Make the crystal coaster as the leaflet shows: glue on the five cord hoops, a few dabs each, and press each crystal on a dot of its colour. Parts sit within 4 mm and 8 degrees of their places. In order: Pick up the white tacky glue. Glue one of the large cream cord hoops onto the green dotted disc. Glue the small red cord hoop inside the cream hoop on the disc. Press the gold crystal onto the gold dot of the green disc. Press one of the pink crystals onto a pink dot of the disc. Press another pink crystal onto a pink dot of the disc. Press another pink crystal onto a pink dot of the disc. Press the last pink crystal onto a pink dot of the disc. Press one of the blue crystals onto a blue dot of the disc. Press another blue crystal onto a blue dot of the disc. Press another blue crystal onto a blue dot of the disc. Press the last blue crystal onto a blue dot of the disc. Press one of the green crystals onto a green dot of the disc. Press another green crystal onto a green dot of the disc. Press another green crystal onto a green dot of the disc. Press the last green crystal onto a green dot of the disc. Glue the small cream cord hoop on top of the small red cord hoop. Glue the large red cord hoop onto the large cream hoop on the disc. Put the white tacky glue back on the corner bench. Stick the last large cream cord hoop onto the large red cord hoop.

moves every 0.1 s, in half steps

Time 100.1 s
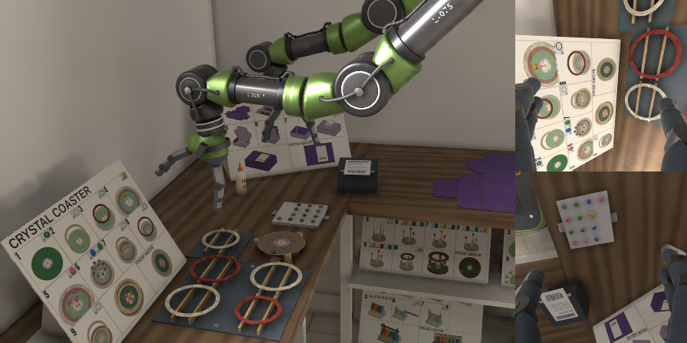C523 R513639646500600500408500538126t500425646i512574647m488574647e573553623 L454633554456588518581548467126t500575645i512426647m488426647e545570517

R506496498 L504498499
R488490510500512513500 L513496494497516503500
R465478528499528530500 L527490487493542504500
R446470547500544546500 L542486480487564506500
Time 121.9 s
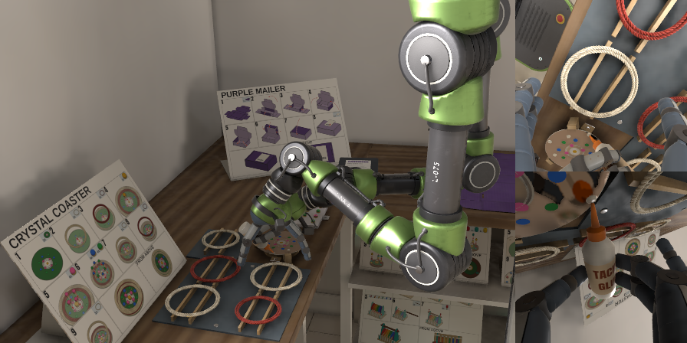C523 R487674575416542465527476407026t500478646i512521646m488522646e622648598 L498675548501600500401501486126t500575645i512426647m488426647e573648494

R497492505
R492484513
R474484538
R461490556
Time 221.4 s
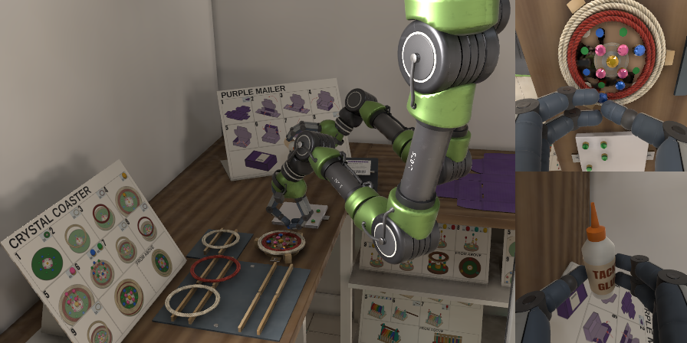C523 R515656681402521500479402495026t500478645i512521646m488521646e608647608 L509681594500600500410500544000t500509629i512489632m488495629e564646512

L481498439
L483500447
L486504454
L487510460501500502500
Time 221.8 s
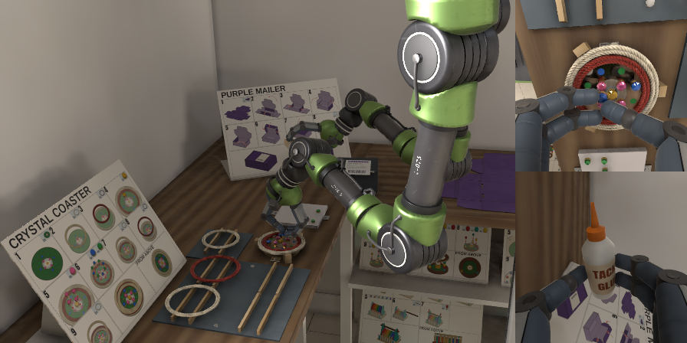C523 R515656681402521500479402495026t500478645i512521646m488521646e608647608 L506681586500600500410500544000t500509629i512489632m488495629e566647506

L491516471
L496522480
L499522490
L501520496
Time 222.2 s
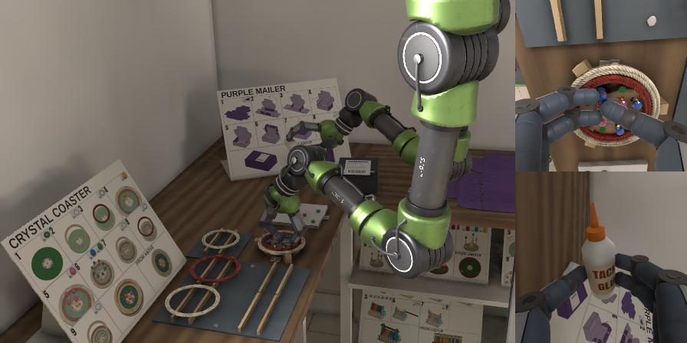C523 R515656681402521500479402495026t500478645i512521646m488521646e608647608 L504684581500600500410500544000t500509629i512489632m488495629e567647503

Lt500497499i500506497
hold
L501502497
hold
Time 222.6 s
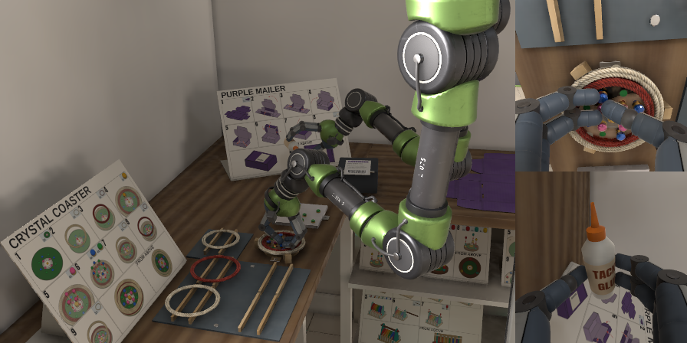C523 R515656681402521500479402495026t500478645i512521646m488521646e608647608 L504687581500600500410500544000t500509630i512490631m488495629e567647503

hold
hold
Lt500498499i500502499
Lt500500499i500501500
Lt500502500i500498500m500498500
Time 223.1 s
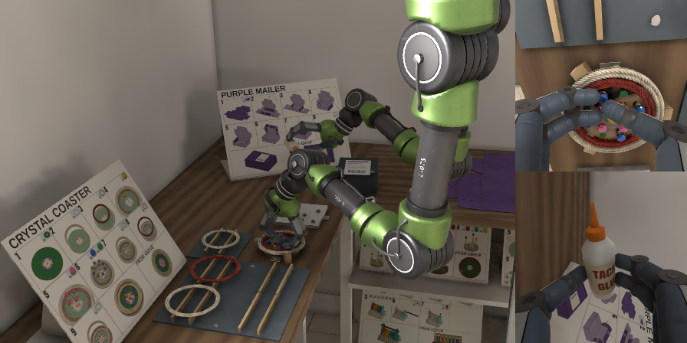C523 R515656681402521500479402495026t500478645i512521646m488521646e608647608 L504687581500600500410500544000t500509630i512490632m488495629e567647503

L502498499497500499500t500503500i500497500m500497500
L500492500494500489500t500506500i500495500m500494500
L499486498490500480500i500497500m500493501
L507486489492500482500i500498499
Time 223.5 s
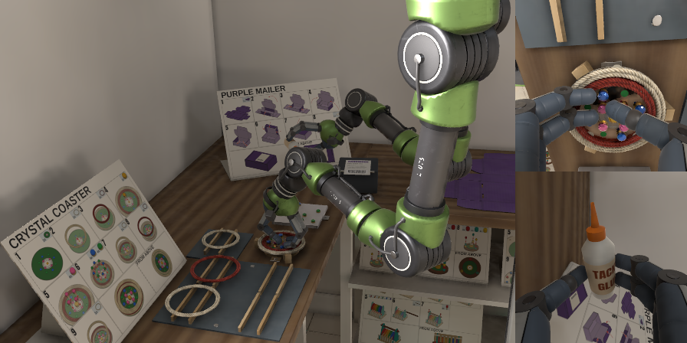C523 R515656681402521500479402495026t500478645i512521646m488521646e608647608 L504686581504600498410505543009t500514630i512486632m488490630e566647505

L514492479i500500499
L516500478
L512504484
L506508492
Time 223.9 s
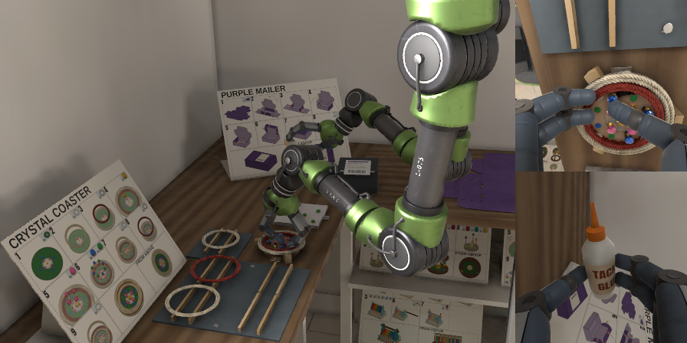C523 R515656681402521500479402495026t500478645i512521646m488521646e608647608 L506685578509599496410510543012t500515630i512486631m488487630e566647504

L501512497
L500510500
hold
hold
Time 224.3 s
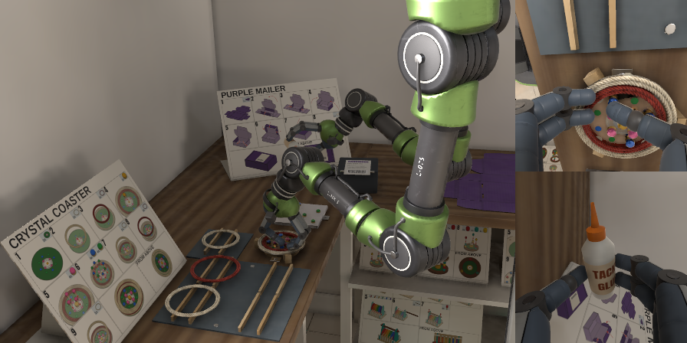C523 R515656681402521500479402495026t500478645i512521646m488521646e608647608 L506686578509600496410510543010t500514628i512486631m488487630e566647504

Lt500502502
hold
Rt500508497m500494498 Lt500503503
L503496497
L503480497
L507474523t500503503
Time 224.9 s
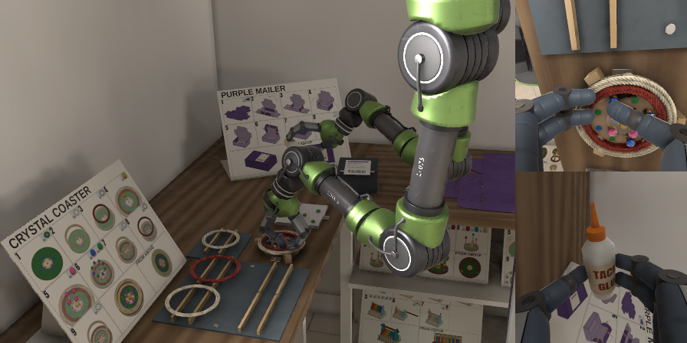C523 R515656681402521500479402495026t500478645i512521646m488521646e608647608 L506686578509599496410510543012t500515630i512486631m488487630e566647504

L513476567501500502500t500501501
L519486607501500504500t500499499
L524492629502500506500
L524494637504500505500
